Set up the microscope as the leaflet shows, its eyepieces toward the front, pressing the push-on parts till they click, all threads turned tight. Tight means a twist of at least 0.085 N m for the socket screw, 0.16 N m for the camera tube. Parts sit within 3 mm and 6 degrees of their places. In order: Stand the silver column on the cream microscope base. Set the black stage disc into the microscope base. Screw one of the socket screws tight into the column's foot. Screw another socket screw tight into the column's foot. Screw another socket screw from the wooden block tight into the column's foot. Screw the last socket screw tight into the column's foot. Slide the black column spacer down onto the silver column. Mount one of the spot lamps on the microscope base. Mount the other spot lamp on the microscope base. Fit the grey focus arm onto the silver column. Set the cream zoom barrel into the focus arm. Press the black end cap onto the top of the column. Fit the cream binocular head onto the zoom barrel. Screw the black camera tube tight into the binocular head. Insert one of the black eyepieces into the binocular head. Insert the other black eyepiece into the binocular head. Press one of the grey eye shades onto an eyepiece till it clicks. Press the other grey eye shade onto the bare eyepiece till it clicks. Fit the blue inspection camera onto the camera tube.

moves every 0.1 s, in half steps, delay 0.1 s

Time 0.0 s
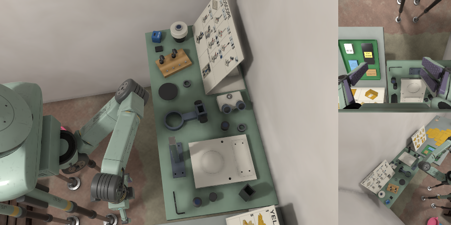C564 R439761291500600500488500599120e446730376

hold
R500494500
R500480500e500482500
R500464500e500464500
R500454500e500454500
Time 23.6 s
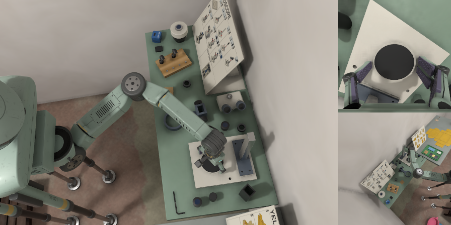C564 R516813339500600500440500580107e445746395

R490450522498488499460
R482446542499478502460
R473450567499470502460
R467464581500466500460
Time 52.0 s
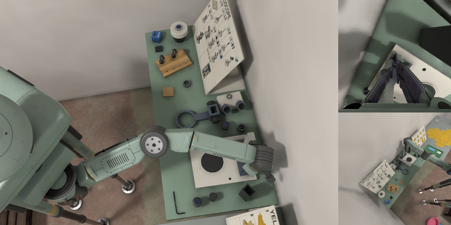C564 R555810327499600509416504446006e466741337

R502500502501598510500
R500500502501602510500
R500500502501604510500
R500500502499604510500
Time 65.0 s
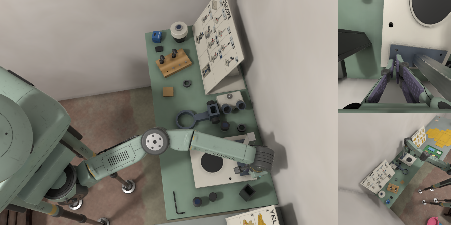C564 R554810327500600510490490599007e466745340

R502504498
R500502498500502500500
hold
hold
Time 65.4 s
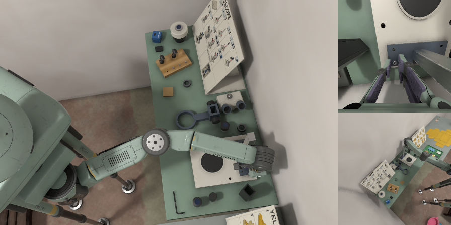C564 R554810327499600510495490599018e466745339

hold
R502500500500458496500
R502500500500418492500
R502500500501398490500e500488492
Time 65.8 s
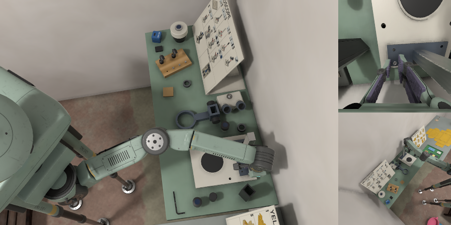C564 R555810327499600509467491594018e467745339

R500498502501400490500
R500498502501398490500
R500500502499398490500
R500500500499400490500
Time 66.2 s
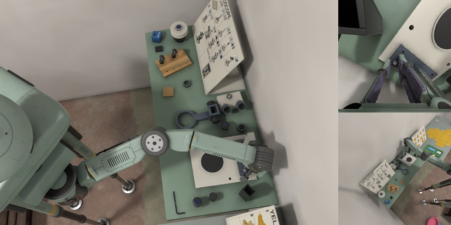C564 R555810327499600509413495550018e466743338

R500500502501398490500
R500500502502398492500
R500500502500398492500
R498500502499400490500
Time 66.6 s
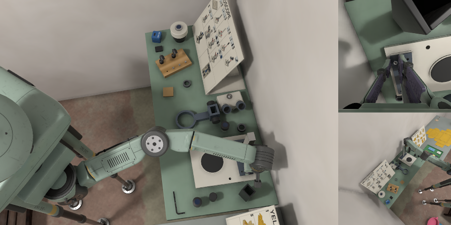C564 R555810328499600509402501479018e467742337

R498500502501406490500
R498500502502440494500
R500500500500476498500
hold
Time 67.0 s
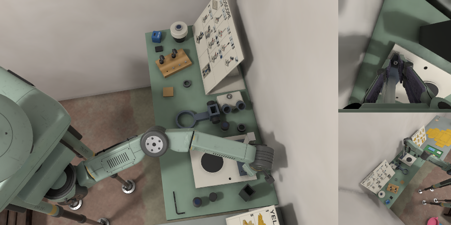C564 R554810328499600510421505439018e466741337

R500500500500500500489
hold
hold
hold
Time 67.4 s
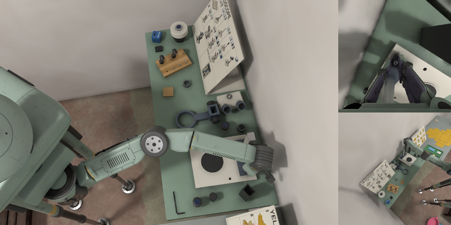C564 R554810328499600509421505438012e466741337

hold
hold
R500500504500506500500
R500500502500540504497
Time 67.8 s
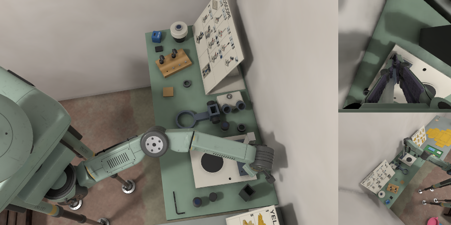C564 R554810327499600509421505439006e466741337

R502500502500578508500
R502500502501598510500
R502500502501600510500e500504498
R502500502498602508500
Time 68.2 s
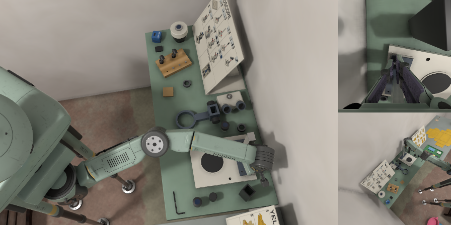C564 R555810327499600509401500487005e467742337

R502500502498604508500
R500500502501602510500
R500500500501602510500
R500500500501604510500
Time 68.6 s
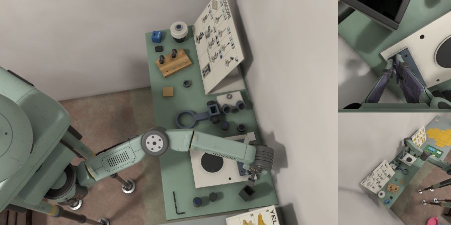C564 R555810327499600509423493564004e467744338

R500500500501602510500
R500500500501602510500
R500500502498594508512
R500500502498564506500
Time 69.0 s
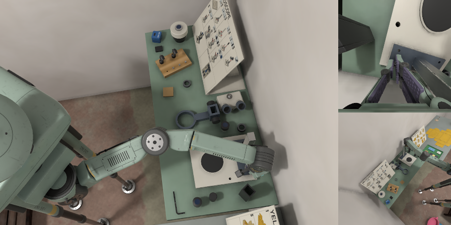C564 R554810327499600509483491598005e466745339

hold
R502504498
hold
hold
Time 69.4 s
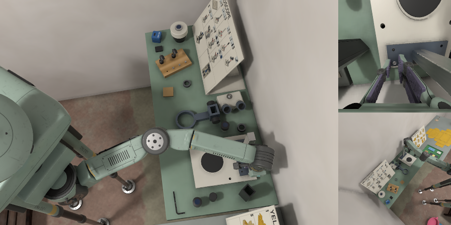C564 R555810327499600509495491599018e467745339

hold
R500500500502460496500
R500500500502420492500e502488494
R502500500501402490500
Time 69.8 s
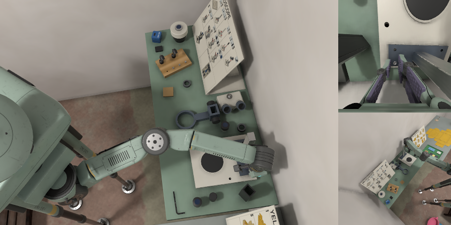C564 R554810327499600510468491594018e467744339

R502500502501400490500
R500500502499400490500
R500498502499400490500
R500500502501398490500
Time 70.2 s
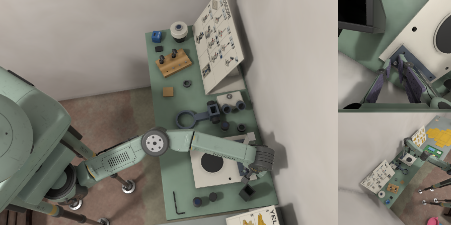C564 R555810327499600509410495543018e466743338

R500500502502398492500
R500500502502398492500
R500500502501400490500
R500500502501400490500
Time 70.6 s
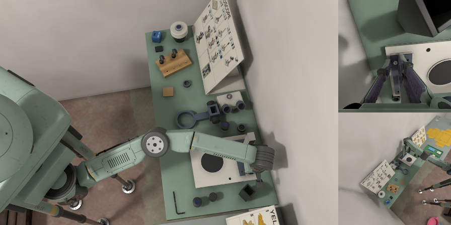C564 R555810328499600510402501481018e467742337

R498500502499404490500
R498500500500438494500
hold
hold
